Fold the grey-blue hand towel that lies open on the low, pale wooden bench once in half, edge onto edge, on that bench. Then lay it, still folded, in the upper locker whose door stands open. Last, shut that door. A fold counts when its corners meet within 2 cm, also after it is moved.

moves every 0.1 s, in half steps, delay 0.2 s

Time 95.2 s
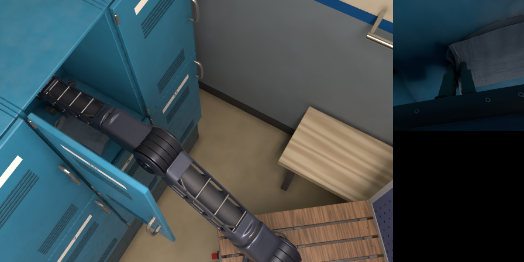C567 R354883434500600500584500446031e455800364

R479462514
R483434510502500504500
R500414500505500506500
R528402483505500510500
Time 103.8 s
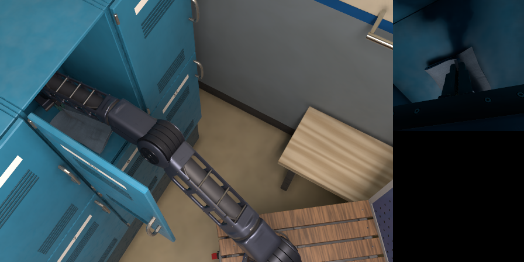C567 R350878440500600500564500576003e456809374

R504502502483470512500
R507508507483470510500
R512514517487474509500
R512524523
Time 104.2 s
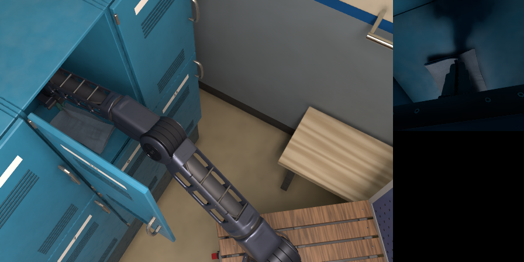C567 R351879441495599491551510585003e459811379

R515528529496492502514
R510522519
hold
R502502504
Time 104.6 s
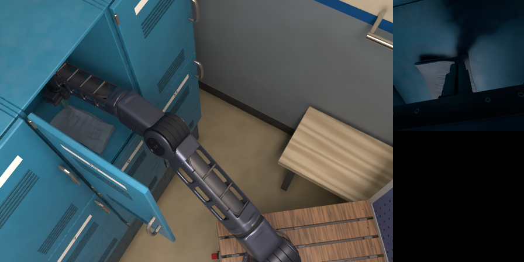C567 R353883445494599487545515588008e460815383

hold
hold
R500496500
R502478502
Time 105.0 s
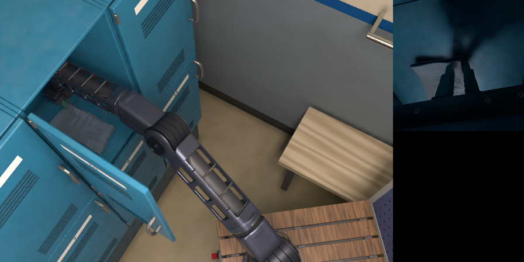C567 R353884445494599487545515588017e460815383

R506456501500502500500
R517432490504512500500
R532420477506522499500
R545414463510530499500e560388458
R552418457512536499500
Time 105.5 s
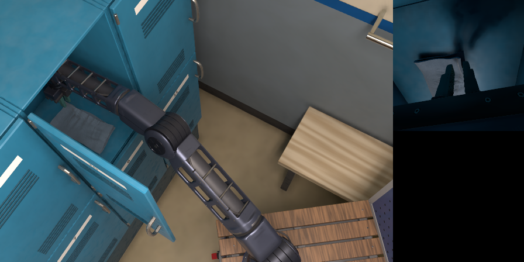C567 R355876444494599488548514587017e463808380

R555422450512538499500
R555422448512540499500
R557422450512540499500
R557422450514538499500
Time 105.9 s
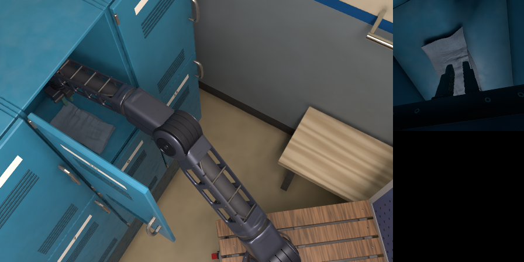C567 R363862437492600496565508575017e474788371

R557424452512538499500
R553428452512536499500
R544442461510530499500
R531456471508522499500
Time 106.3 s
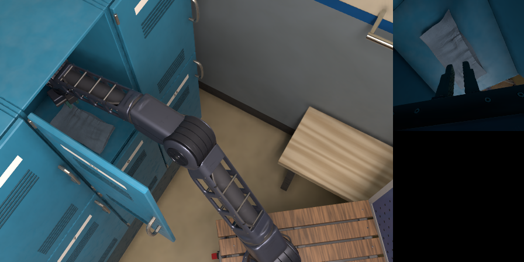C567 R373849429493600506581503559017e483773357

R519476486
hold
R502498498500502498500
hold
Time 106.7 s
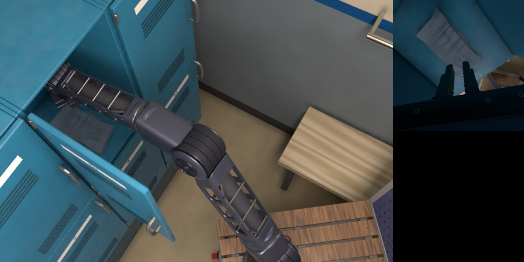C567 R378842424494599511588500548017e487768351

hold
hold
R519486488501502506483
R542472478503504512500
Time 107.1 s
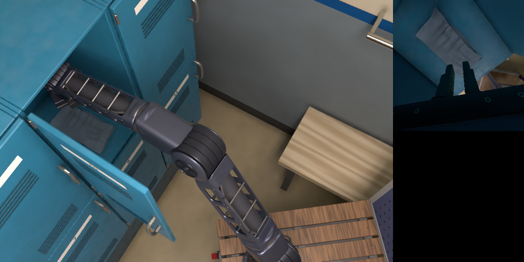C567 R378842424495599511588499548017e486768351

R573452463506508519500
R590442453506510523500
R601434446507512525500
R603430443509512525500
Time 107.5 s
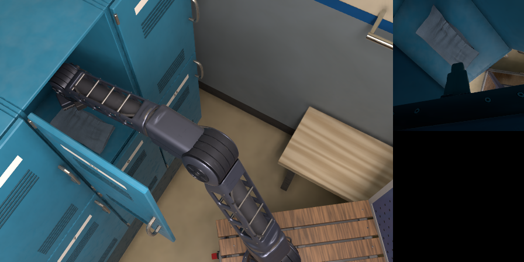C567 R388836419486598514589507544000e499758342

R603428445507512525500
R599420446506512523500
R593412446504514522500
R585404445502514518500
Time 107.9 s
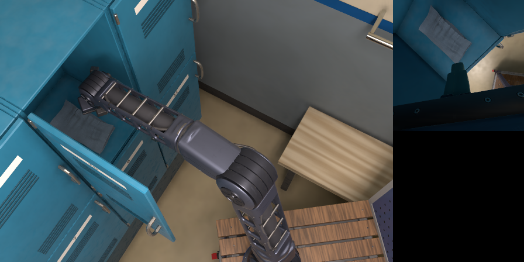C567 R406823409472594519590519539000e520747322

R575396448499514514500
R565388449495514511500
R554378454492514505500
R544372457490516501500
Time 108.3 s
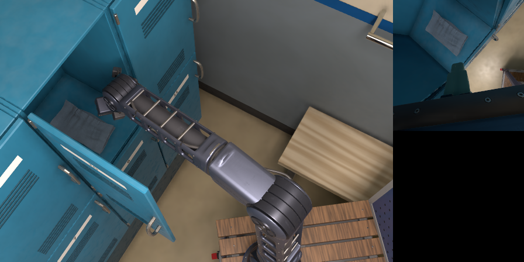C567 R419806400465591522591527531000e534743305

R532368461488514499500
R524366463487514495500
R520366464485514495500
R518366464485514493500
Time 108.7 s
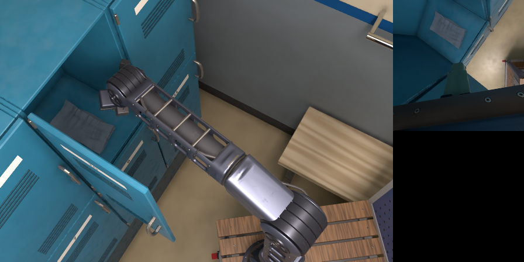C567 R426783393467592520593529521000e539743299

R518366464485514493500
R516364464485514493500
R512366459485516495500
R507370451485518495500
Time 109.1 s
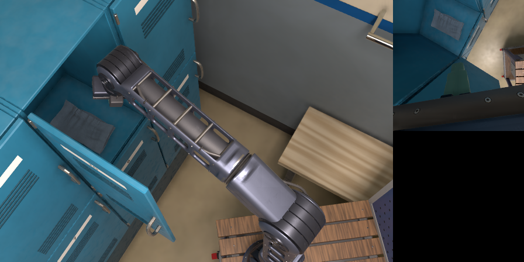C567 R429760387472595514596527511000e537743302

R498378438486520497500
R488384425486522499500
R475394412486524503500
R466404401488526505500
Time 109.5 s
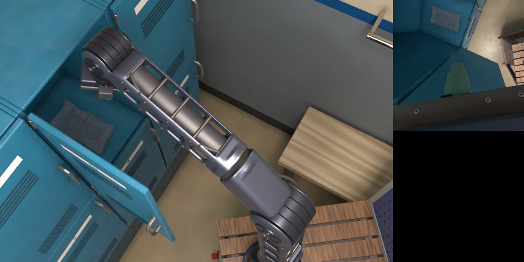C567 R429738377474596509597526497000e532743306

R459416394489526507500
R453430388491524507500e467506515
R444448385492520505500
R436468384494514505500
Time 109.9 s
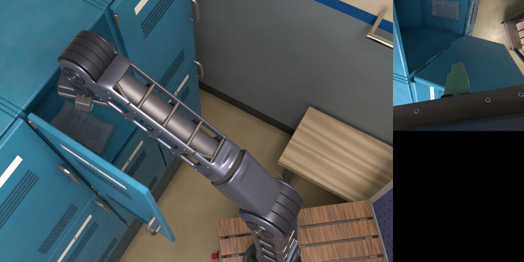C567 R423723359472596507594528481000e526744309

R432494384
R435518390
R450554421
R473582454500500500500
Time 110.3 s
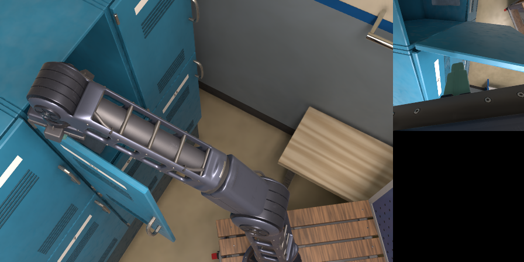C567 R412720340471596507592530474000e521745309

R497594488
R513588513
R527562529498502498500
R540534542498502496500
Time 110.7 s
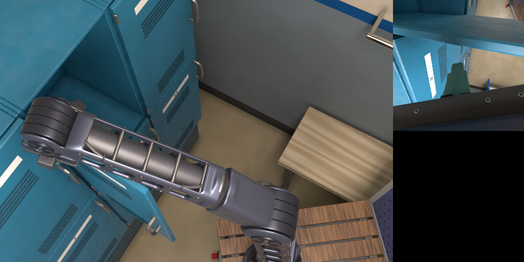C567 R409735335471596507592529474000e529743302

R551512551499504492500
R564504558501506490500
R577500567501510486500
R584500572502512484500
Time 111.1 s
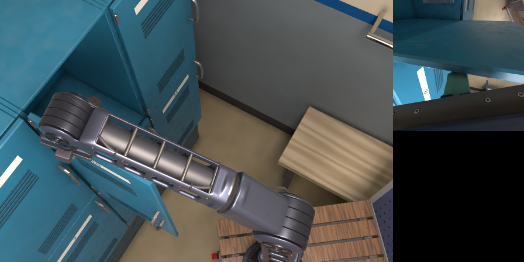C567 R417739343475597507593526472000e534743300

R579500586507514485500
R572500595511514489500
R559498603514514495500
R547498610514514499500
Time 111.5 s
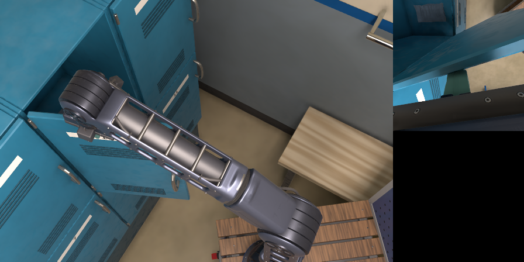C567 R430739357483598511592519466000e537743299

R534498613514514503500
R522500616517514506500
R510500618515514511500
R498500617515514513500
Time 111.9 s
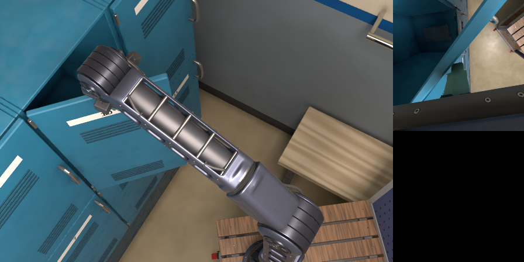C567 R437739376484597521589523460000e536743301

R487500614512512515500
R482500604512512517500
R479500589508508517500
R477500573506508516500
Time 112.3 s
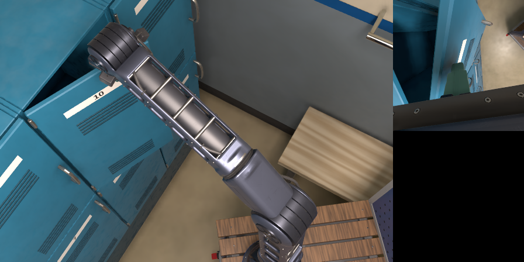C567 R436739396478593529583533456000e533743307

R476500563505506514500
R475500555503506514500
R478498544503504512500
R482498536501504510500
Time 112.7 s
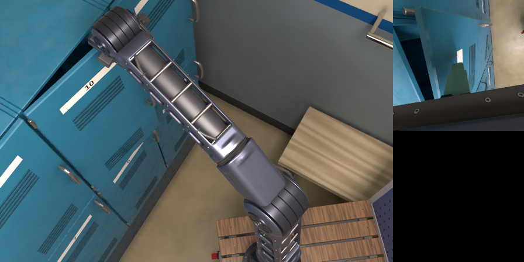C567 R432739407472590533578542453000e529744312

R483500530501502508500
R483500528501502508500
R483500526501502508500
R483500526501502508500e496504522
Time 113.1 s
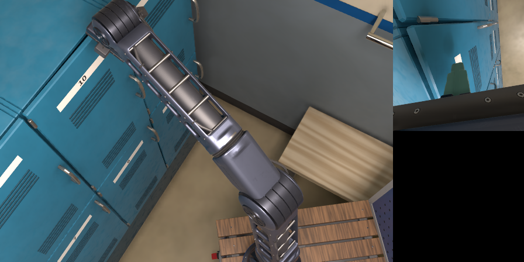C567 R429739413467588534575546452000e527745315

R481500526501502508500e494504523
R485500526501502508500
R488500517
hold
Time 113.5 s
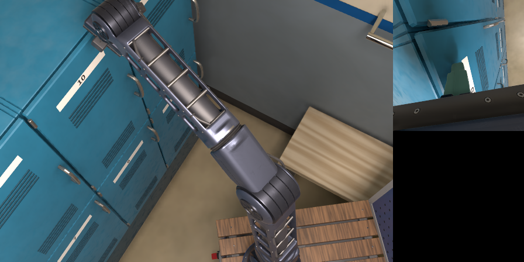C567 R426739418464587534572549451000e526746319

hold
R508498499500502504500
R525498489500502504540
R552496473500502504540
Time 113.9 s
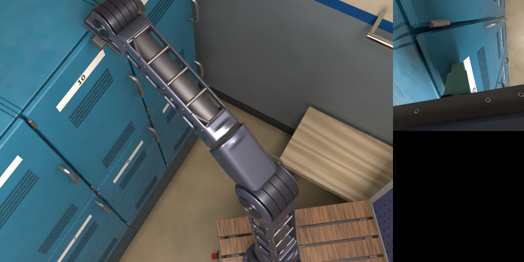C567 R426739418463587533572549451000e526746319

R572492455502500502540
R581490450502500500540
R581488448500500500540
R566488459500500500540
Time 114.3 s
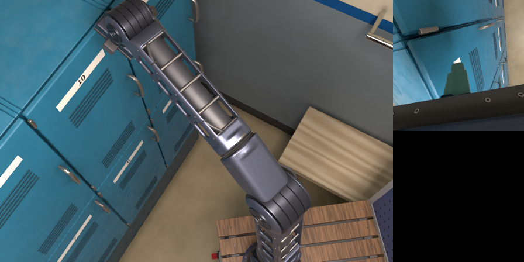C567 R436739412462586534571551451016e534743308

R549490469500500500540
R528494483500500500540
R513498491500500498533
hold
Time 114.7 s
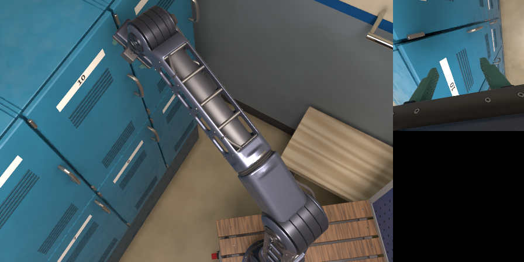C567 R446737406462586535571551451096e540743300

hold
hold
hold
hold
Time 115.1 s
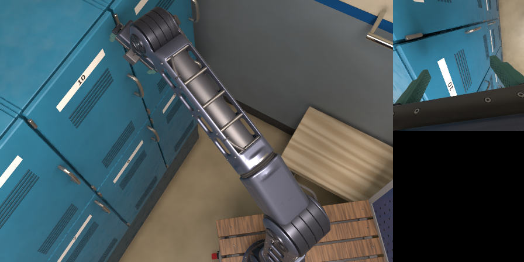C567 R446737406463586534571550451110e540743300

hold
hold
hold
hold
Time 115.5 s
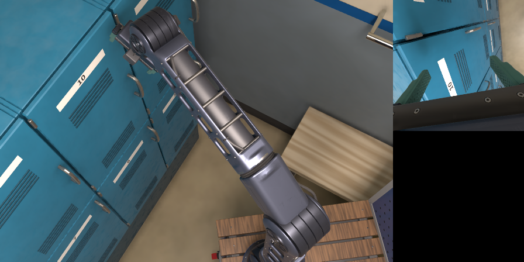C567 R446737406463586534571550451110e540743300

hold
hold
